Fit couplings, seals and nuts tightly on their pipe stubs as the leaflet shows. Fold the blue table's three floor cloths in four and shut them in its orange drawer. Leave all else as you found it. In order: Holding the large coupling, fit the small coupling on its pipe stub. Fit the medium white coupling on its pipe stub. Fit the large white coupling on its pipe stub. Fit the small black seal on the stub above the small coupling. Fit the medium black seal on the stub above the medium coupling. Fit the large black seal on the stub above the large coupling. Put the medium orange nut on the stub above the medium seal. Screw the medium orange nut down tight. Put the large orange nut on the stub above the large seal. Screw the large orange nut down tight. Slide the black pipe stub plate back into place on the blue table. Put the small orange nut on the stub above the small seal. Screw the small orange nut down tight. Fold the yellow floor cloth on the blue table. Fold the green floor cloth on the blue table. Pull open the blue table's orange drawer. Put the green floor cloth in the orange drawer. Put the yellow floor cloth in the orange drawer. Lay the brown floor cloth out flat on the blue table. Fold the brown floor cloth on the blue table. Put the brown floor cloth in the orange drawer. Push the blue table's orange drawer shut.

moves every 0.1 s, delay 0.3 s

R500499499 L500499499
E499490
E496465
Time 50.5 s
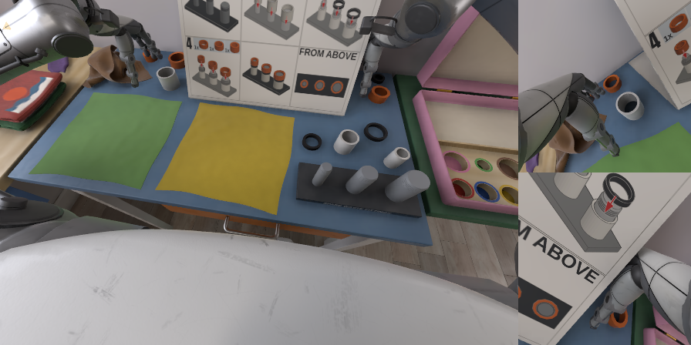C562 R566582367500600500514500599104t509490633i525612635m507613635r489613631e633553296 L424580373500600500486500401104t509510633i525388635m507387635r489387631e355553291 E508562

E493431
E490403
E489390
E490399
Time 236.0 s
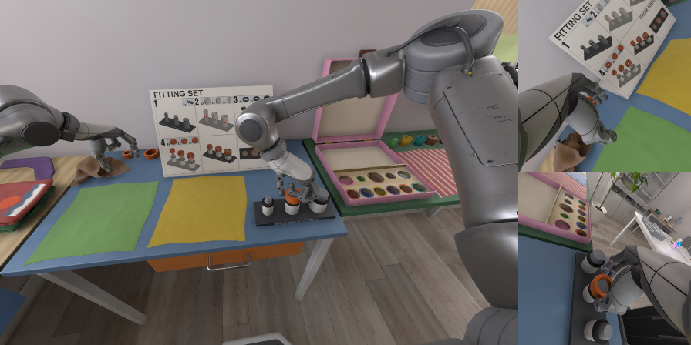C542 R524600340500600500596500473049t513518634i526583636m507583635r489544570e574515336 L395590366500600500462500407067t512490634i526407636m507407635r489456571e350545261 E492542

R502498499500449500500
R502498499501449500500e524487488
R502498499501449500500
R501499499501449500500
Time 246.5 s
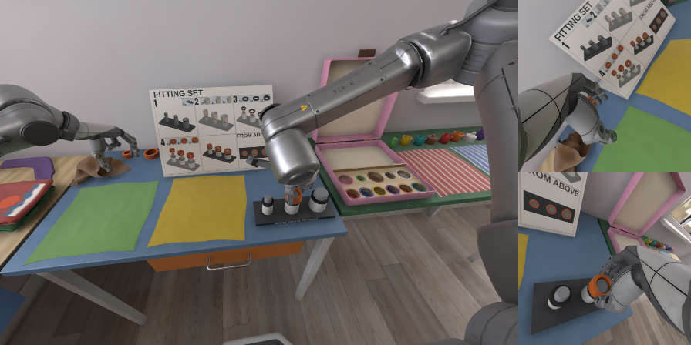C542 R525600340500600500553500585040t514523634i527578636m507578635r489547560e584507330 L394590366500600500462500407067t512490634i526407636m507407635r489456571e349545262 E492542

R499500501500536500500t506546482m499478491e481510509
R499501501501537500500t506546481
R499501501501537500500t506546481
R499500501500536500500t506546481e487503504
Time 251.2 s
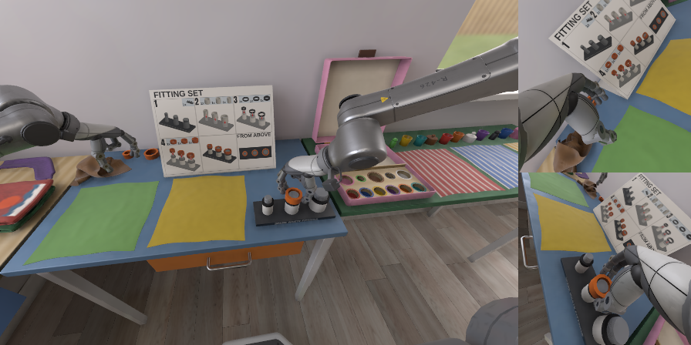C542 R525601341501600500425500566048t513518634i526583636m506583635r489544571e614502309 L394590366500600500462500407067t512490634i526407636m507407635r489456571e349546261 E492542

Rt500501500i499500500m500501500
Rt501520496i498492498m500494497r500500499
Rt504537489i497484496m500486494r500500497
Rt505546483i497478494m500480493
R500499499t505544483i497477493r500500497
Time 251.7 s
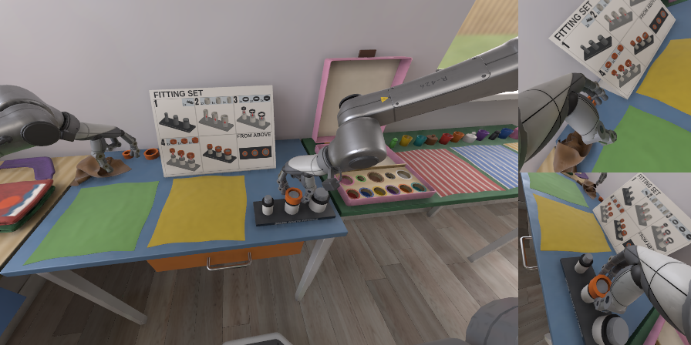C542 R525600341500600500426500567043t513519634i526579636m506578636r489544571e614502309 L395590366500600500462500407067t512490634i526407636m507407635r489456571e350545261 E492542

Rt505545482i497475493m499478492r500500497
Rt505545482r500500497
Rt505545482r500500497
Rt505545482m500479492r500501497
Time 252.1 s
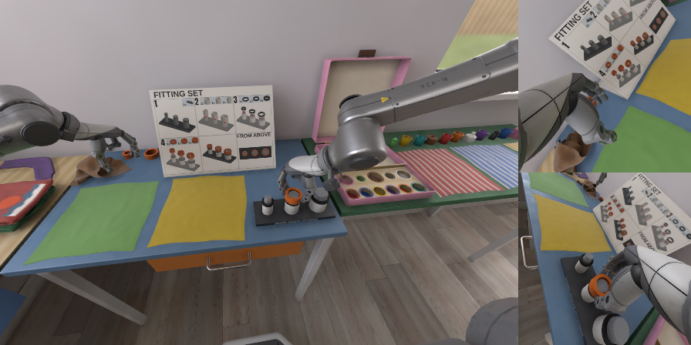C542 R525601341500600500426500567040t514522634i526579635m507578635r489544568e614502309 L394590366500600500462500407067t512490634i526407636m507407635r489456571e349545262 E492542

R500500499500509500500t505545482r500501497
R500501499500523500500t505545482
R500500499500533500500t505545482r500501498e484502516
R500500499500536500500t505545482
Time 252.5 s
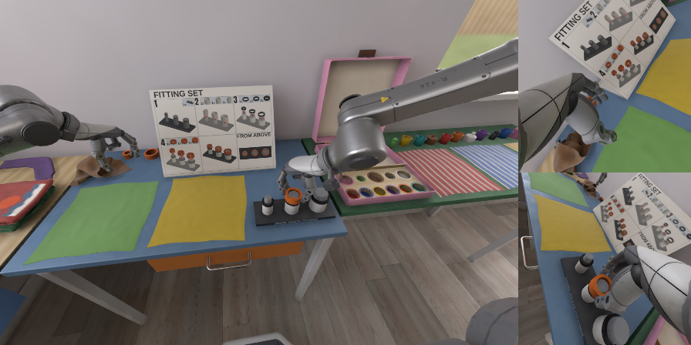C542 R525601341500600500426500567040t514522634i526579635m506578635r489544564e614502309 L394590366500600500462500407067t512490634i526407636m507407635r489456571e349546262 E492542

R500500499501528500500t504545482r499501499
R500500499501514500500t504545482r499501499
Rt504545482
Rt504545482
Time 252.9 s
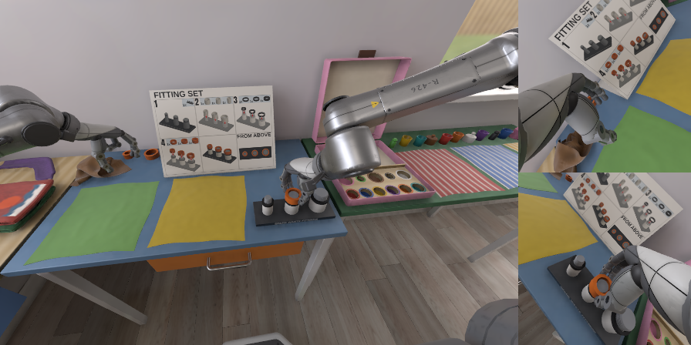C542 R525601341500600499458501591040t514522634i526579635m506577635r489545561e609503314 L394590366500600500462500407067t512490634i526407636m507407635r489456571e349546262 E492542

Rt504545482
R500500500500506500500t504545482
R500500499500515500500t504545482
R500500499500522500500t504545482e475499514
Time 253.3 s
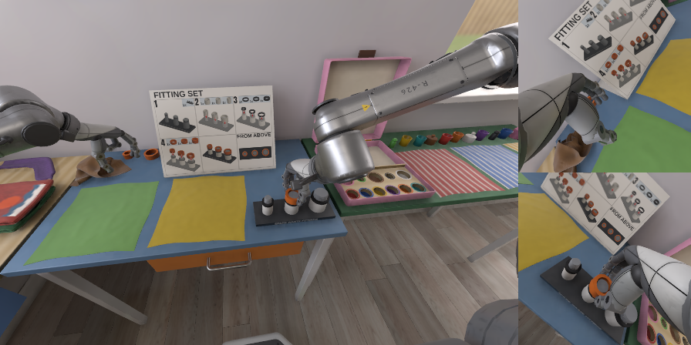C542 R525601341500600500469500595040t514522634i526579635m506578635r488546560e606503316 L394590366500600500462500407067t512490634i526407636m507407635r489456571e349546262 E492542

R499500499501524500500t504545482
R499500499501519500500t504545482
Rt504545482
R500500500t503545482
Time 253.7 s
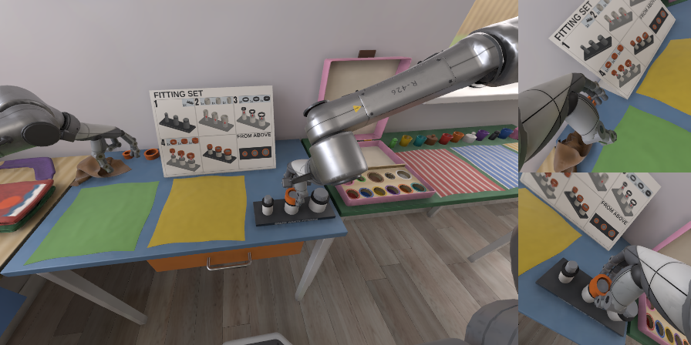C542 R525601341500600499487501599040t514522634i526579635m506578635r488546560e601502319 L394590366500600500462500407067t512490634i526407636m507407635r489456571e349546262 E492542

Rt503545482
Rt503545482
R500500500500506500500t503545482
R500500500500516500500t503545482
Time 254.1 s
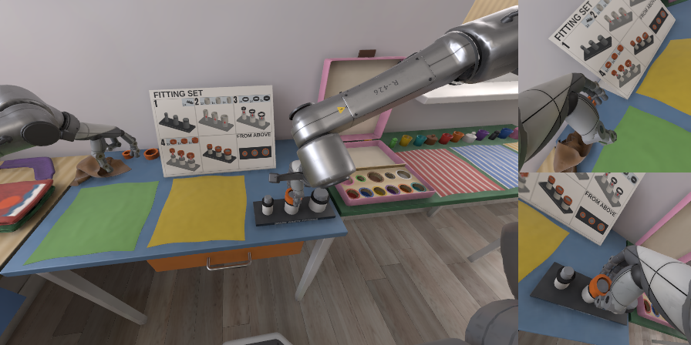C542 R525601341500600500503500600040t514522634i525579635m506577635r488546560e596502322 L394590366500600500462500407067t512490634i526407636m507407635r489456571e349545262 E492542

R499500500500522500500t503545482
R499500499500524500500t503545482m500480493e473501512
R500500499500518500500t503545482i498476493
R500500500501509499500t503545482
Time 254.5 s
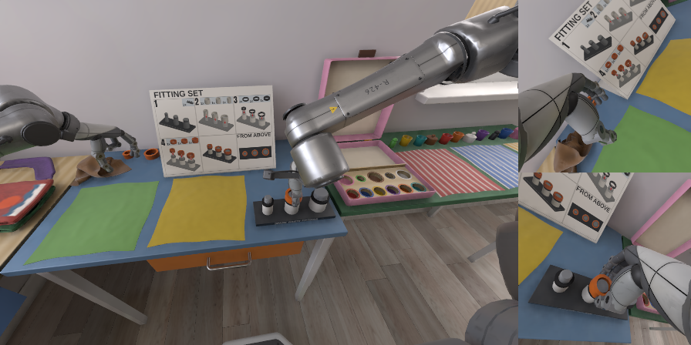C542 R525601341500600500517500598040t514522634i525579635m506578635r488546560e593502324 L394590366500600500462500407067t512490634i526407636m507407635r489456571e349546262 E492542

Rt503545482
R500500500500501500500t502545482
Rt502545482
Rt502545482
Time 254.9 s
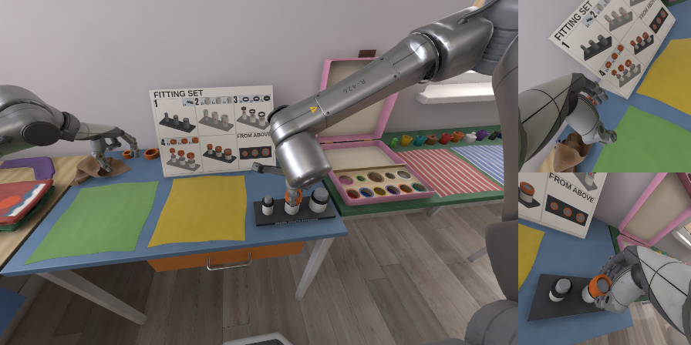C542 R525601340500600500537500593040t514522634i527579635m506578635r488546560e586502327 L395590366500600500462500407067t512490634i526407636m507407635r489456571e350546262 E492542

R500500500500506500500t502545482
R499500500500515500500t502545482
R499500500501522500500t502545482
R499500500501524501500t502545482
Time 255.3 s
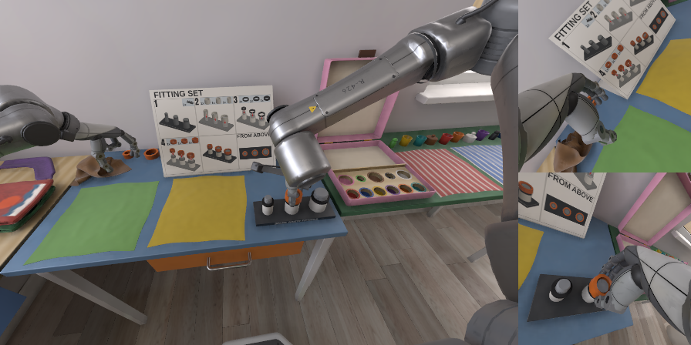C542 R525601341500600500538500592040t514522634i527579635m506578635r488546560e585502327 L394590366500600500462500407067t512490634i526407636m507407635r489456571e349546262 E492542

R500500500500518500500t502545482
R500500500500509500500t502545482
Rt502545482
Rt502545482m500479492
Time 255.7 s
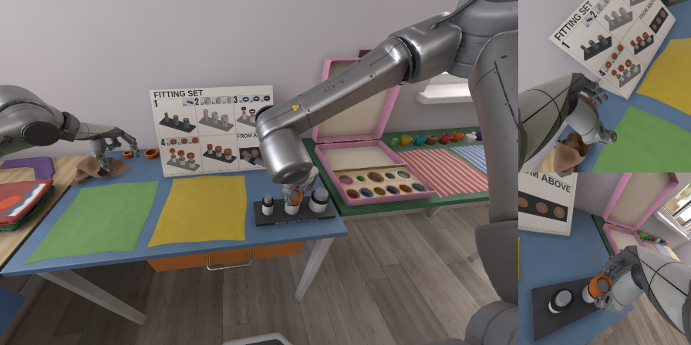C542 R525601340500600500563500577040t514522634i527579635m506578635r488546560e580504330 L395590366500600500462500407067t512490634i526407636m507407635r489456571e350546262 E492542

Rt502545482
R500500500500507500500t502545482
R500500500500516500500t502545482
R499500501500523500500t502545482
R499500501500525500500t502545482e487506506
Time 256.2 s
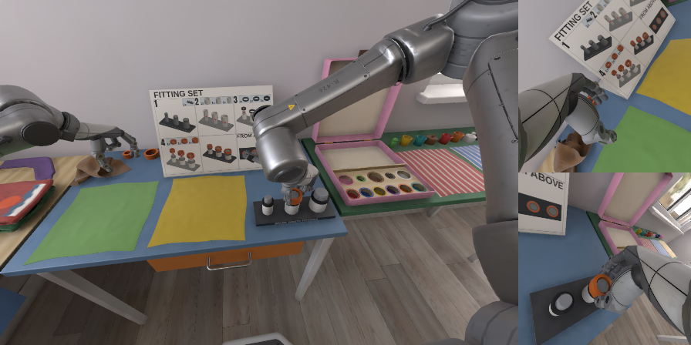C542 R525601340500600500566500575040t514522634i527579635m506578635r488546560e578504330 L395590366500600500462500407067t512490634i526407636m507407635r489456571e349545262 E492542

R500500500501519500500t502545482
R500500500501510500500t502545482
Rt502545482
Rt502545482
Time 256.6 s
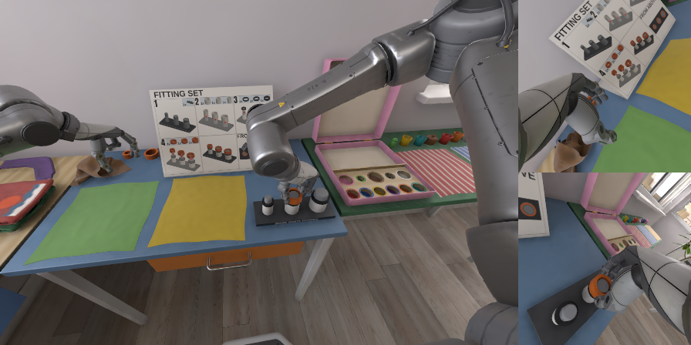C542 R524601340500600499584500555040t514522634i528578635m507578635r488546560e574506332 L394590366500600500462500407067t512490634i526407636m507407635r489456571e350546262 E492542

Rt502545482
R500500500500507501500t502545482
R500500500500514501500t502545482
R500500500500519500500t503545482
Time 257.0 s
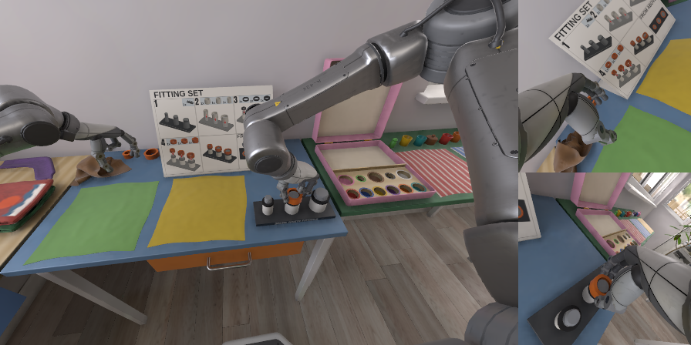C542 R524601340501600500587499549040t514522634i528578635m507578635r488546560e573507333 L395590366500600500462500407067t512490634i526407636m507407635r489456571e350545261 E492542

R500500499500520500500t503545482
R500500499500516500500t503545482
R501500499t503545482i494477493
Rt503545482
